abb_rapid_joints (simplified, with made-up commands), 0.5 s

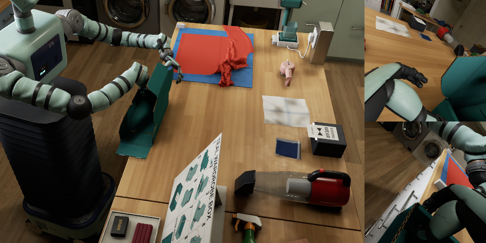R joints 79 11 -66 73 106 -66 -8, 430 176 950, -1 3 -100, -9 100 3, 24, tips 12 23 104, 18 57 105, 3 61 105. L joints 20 51 -5 97 111 -60 59, 520 256 998, 0 -93 -37, -97 -8 21, 66, tips 13 0 105, 18 -79 106, 4 -79 105. Torso joints 277. Base. Camera 1010 -1021 1966, -23 70 -67, 94 33 2
T_ROB_R: MoveAbsJ [79.3,11.4,-65.9,72.9,105.7,-66.5,-7.8], v10, fine, tool0;
T_ROB_R: g_MoveTo 23.6;
T_ROB_R: Set_thumb [11.8,22.7,104.0];
T_ROB_R: Set_index [17.6,57.0,104.6];
T_ROB_R: Set_middle [3.3,60.8,104.7];
T_ROB_L: MoveAbsJ [20.4,51.2,-5.3,97.3,110.5,-60.2,58.6], v10, fine, tool0;
T_ROB_L: g_MoveTo 66.0;
T_ROB_L: Set_thumb [12.5,-0.3,104.8];
T_ROB_L: Set_index [17.8,-78.8,105.6];
T_ROB_L: Set_middle [3.7,-79.0,105.2];
Set_torso [277.4];
Set_base [0.0,0.0,0.0];

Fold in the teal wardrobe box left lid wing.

T_ROB_R: MoveAbsJ [89.4,19.0,-71.7,84.0,102.5,-69.1,22.1], v150, fine, tool0;
T_ROB_R: g_MoveTo 56.2;
T_ROB_R: Set_thumb [12.5,4.4,104.7];
T_ROB_R: Set_index [17.6,74.4,105.4];
T_ROB_R: Set_middle [3.3,76.6,105.5];
T_ROB_L: MoveAbsJ [29.3,54.7,-8.4,89.2,121.5,-75.7,48.3], v80, fine, tool0;
T_ROB_L: g_MoveTo 46.9;
T_ROB_L: Set_thumb [12.6,-7.8,104.3];
T_ROB_L: Set_index [17.8,-72.0,105.6];
T_ROB_L: Set_middle [3.2,-70.7,105.3];
Set_torso [276.5];
Set_base [-0.2,0.0,0.0];
